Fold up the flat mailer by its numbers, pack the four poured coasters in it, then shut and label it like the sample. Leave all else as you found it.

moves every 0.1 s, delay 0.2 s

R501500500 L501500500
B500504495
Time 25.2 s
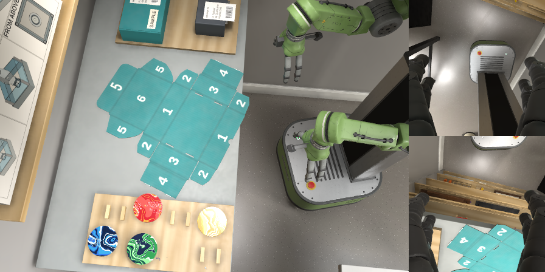C571 R565797413500600500518500402126t518426647i518574647m482574647r482426647e635762431 L578803330500600499482501598126t518574647i518426647m482426647r482574647e651765333

B501515484
R501499499 B502529469
L501500495 B504541455
B505549446
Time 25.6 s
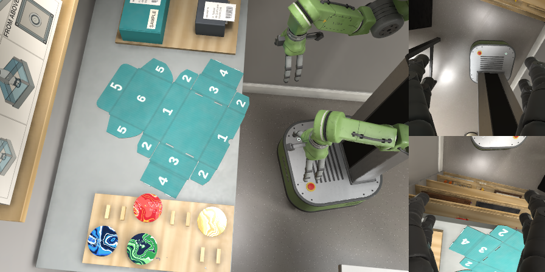C571 R567797414500600499515499401126t518426647i518574647m482574647r482426647e636762429 L577803330500600499485501599126t518574647i518426647m482426647r482574647e650765331

B506554441
B505553442
B505547447
B504537457
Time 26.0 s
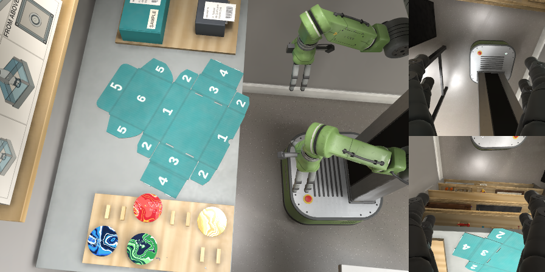C571 R574797404500600500498500400126t518426647i518574647m482574647r482426647e644762412 L570803320500600500501500600126t518574647i518426647m482426647r482574647e643765312

B502526471
B501512487
hold
hold
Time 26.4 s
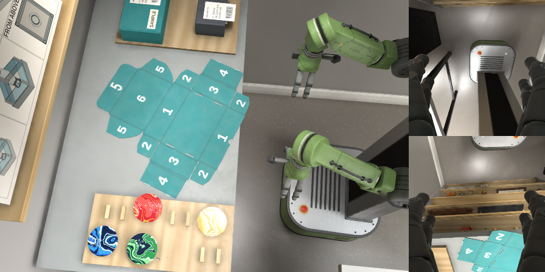C571 R577797399500600500487500401126t518426647i518574647m482574647r482426647e649762396 L564803316500600500513500599126t518574647i518426647m482426647r482574647e634765298

hold
hold
hold
R497501507506495501500 L495501491498501502500
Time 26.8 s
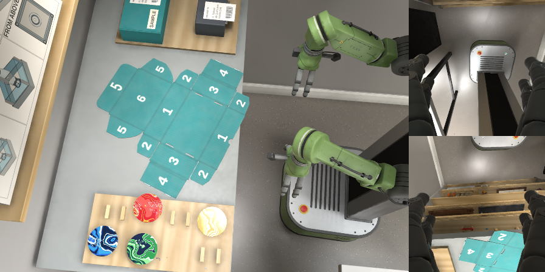C571 R578797401500600500487500401126t518426647i518574647m482574647r482426647e649762396 L564803318500600499513501599126t518574647i518426647m482426647r482574647e634765297

R493502521512489502500 L488502486494502504500
R487502535518483502500e493510501 L482503482491503506500e497501501
R481500544523478502500 L477504478488504508500
R476496547527475502500 L471502473486506510500
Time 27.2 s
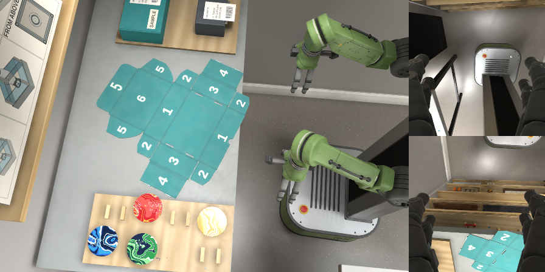C571 R575798406498599512498512401126t518426647i518574647m482574647r482426647e649763396 L560803312496600494515507599126t518574647i518426647m482426647r482574647e633766297

R472490545529474502500 L466500470484507511500
R468484540530474501500 L464498470484507512500
R465480535530474501500 L463495472484507513500
R463475529531474501500 L462491474484508513500
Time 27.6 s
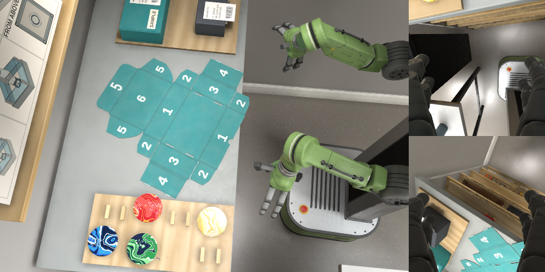C571 R563795427485587546532549419126t518426647i518574647m482574647r482426647e645769396 L546804300481595474521530593126t518574647i518426647m482426647r482574647e630768298

R462471523531475501500 L462488477484508513500
R461468516531476500500 L462486480484508513500
R460465511532476500500 L461484482483509514500
R461463503532477500500 L461481484484510514500
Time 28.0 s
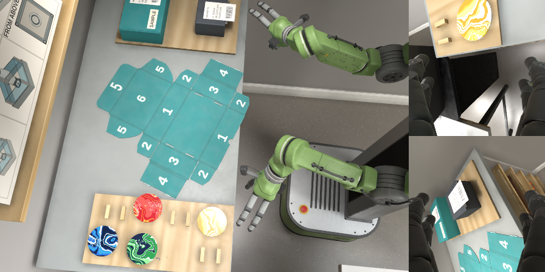C571 R546783440462561570555575465126t518426647i518574647m482574647r482426647e642773396 L529800289461581456523554581126t518574647i518426647m482426647r482574647e625772299

R463462496533478499500 L461478487484511514500
R465461490534479499500 L461475491484511514500
R468461484535480498500 L462474494483511514500
R471461479536482498500 L463472498483512514500
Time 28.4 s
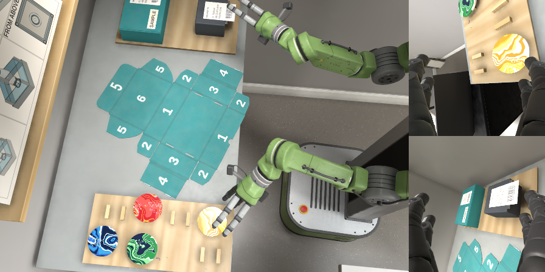C571 R528767441439526575560577522126t518426647i518574647m482574647r482426647e639776396 L511791282440560447521576561126t518574647i518426647m482426647r482574647e621776300

R473464474536484498500 L464471502483513514500
R476467469537485497500 L466469506482513513500
R480471466537487496500 L468468509481513513500
R483475464537488496500 L469468513480514512500
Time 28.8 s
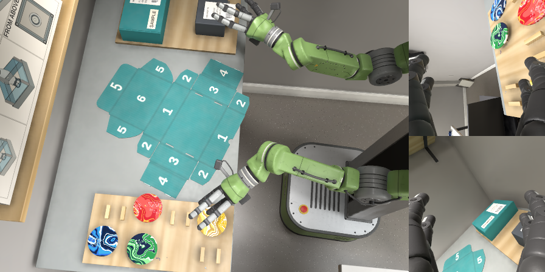C571 R514750431422492561551549571126t518426647i518574647m482574647r482426647e637778396 L494778281422533447514592536126t518574647i518426647m482426647r482574647e616778301

R485479462538489496500e499497500 L471468517479515512500
R487485460539491495500 L474469522477516511500
R488492459538492494500e499498500 L477472526475516510500e489507500
R490498460538493494500e499499500 L480477529474515508500e489507500
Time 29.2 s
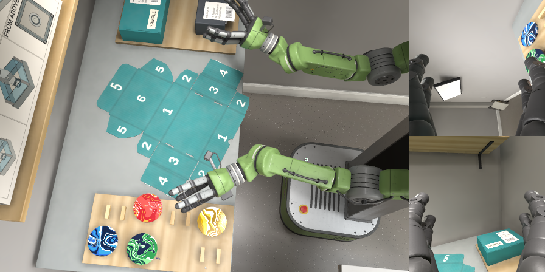C571 R506739414412470537539498592126t518426647i518574647m482574647r482426647e636777396 L479764288409504459502600505126t518574647i518426647m482426647r482574647e611779301

R490503461538494494500e497501500 L483480531474514506500e494501500
R491509463539495493500 L486486532473514505500e491496500
R492515465538496492500 L487493533473514503500e491496499
R492521468538497492500 L489500534472514501500
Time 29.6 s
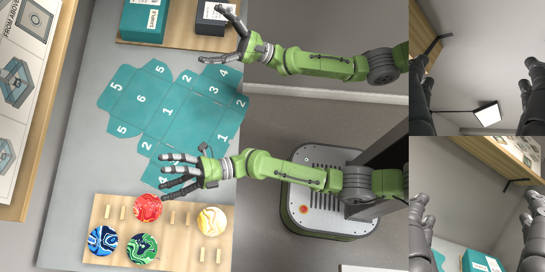C571 R501739396407465510529444578126t518426647i518574647m482574647r482426647e635777395 L470754301403483482489594468126t518574647i518426647m482426647r482574647e607780302

R493525472538497491500 L491506533472514500500
R493530477538498490500 L492513532472513498500
R494534482537498489500 L493519531472513497500
R495537487537498489500 L494526528472513495500
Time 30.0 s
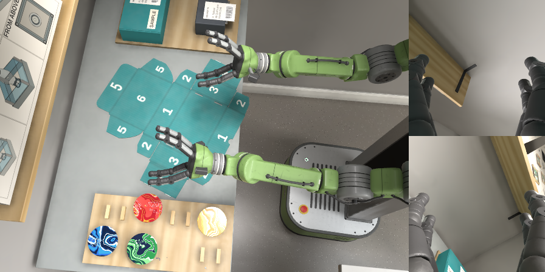C571 R497749382403478489517408534126t518426647i518574647m482574647r482426647e635773395 L465755316402480510479573435126t518574647i518426647m482426647r482574647e603776301

R496540492536499488500 L495532525473512492500
R498543498536500487500e495482499 L497538521474512490500e492480500
R500544503536500486500 L499541517475512489500
R501544511536501485500 L501544512476512488500
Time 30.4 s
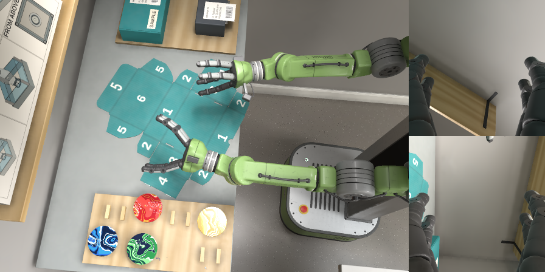C571 R495767377402503482500402479126t518426647i518574647m482574647r482426647e633763395 L462768329405498532470544415126t518574647i518426647m482426647r482574647e599763301

R503544516535502483500 L502543509477512487500
R505543523535502482500e495498499 L498544508479511485500e476489501
R503540529534502481500e494498499 L490540509481510484500e467494503
R492533538531502480500 L481535511483509485500
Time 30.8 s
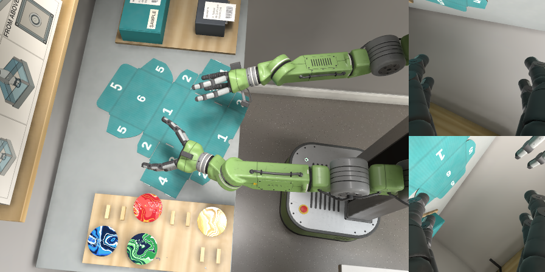C571 R495788382406533494479429433126t518426647i518574647m482574647r482426647e631759395 L462788334415528544460520410126t518574647i518426647m482426647r482574647e593757301

R481526546528502480500 L476530513485508486500
R477523547525502481500 L477527512488507488500
R479524542521502484500 L482524510491505491500
R487523526513501490500 L490519506495502495500
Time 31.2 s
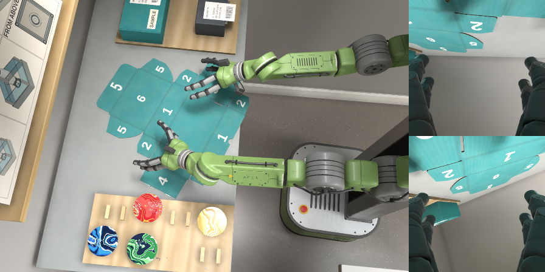C571 R490803400419556517464475410126t518426647i518574647m482574647r482426647e620758394 L454805339430556544452508413126t518574647i518426647m482426647r482574647e575752303

R495522511505500496500 L498514502
R501513502501500499500 L502507500
hold
R501499499
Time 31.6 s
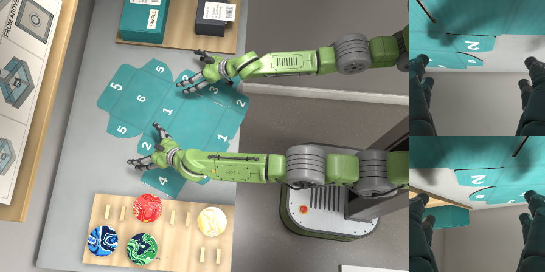C571 R485814411427563527461495408126t518426647i518574647m482574647r482426647e607759395 L450815341435563543449506414126t518574647i518426647m482426647r482574647e563749306

hold
hold
hold
L502497500
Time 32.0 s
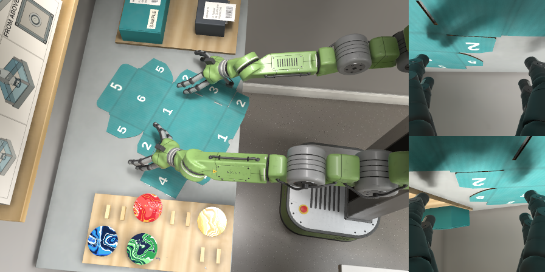C571 R485814411427563527461495408126t518426647i518574647m482574647r482426647e607759395 L450814341435563543449506414126t518574647i518426647m482426647r482574647e563748306

R502498500
hold
hold
hold
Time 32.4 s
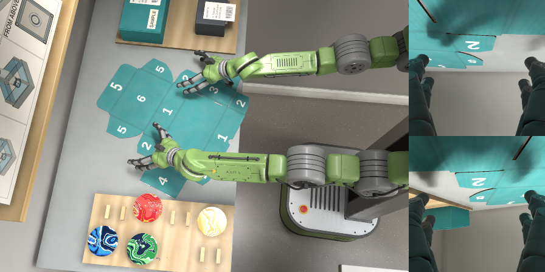C571 R485814411427563527461495408126t518426647i518574647m482574647r482426647e607759395 L450814341435563543449506414126t518574647i518426647m482426647r482574647e563748306

hold
R501509500 L502508500
R501518500 L502516500
R501517499 L501516499
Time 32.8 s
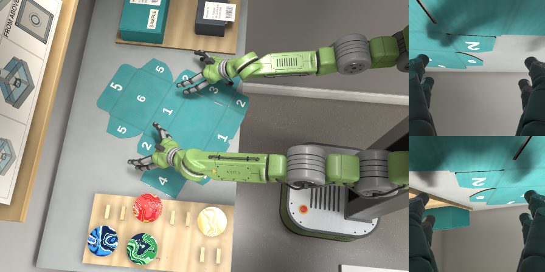C571 R485814411427563527461495408126t518426647i518574647m482574647r482426647e607759395 L450814341435563543449506414126t518574647i518426647m482426647r482574647e563748306

R501512499 L502512499
R503506499500498500500e502510501 L507506498500499500500e509519499
R507503499500497500500 L514503497500498500500e519524499
R508502499500497500500 L520503495500496500500e526524498
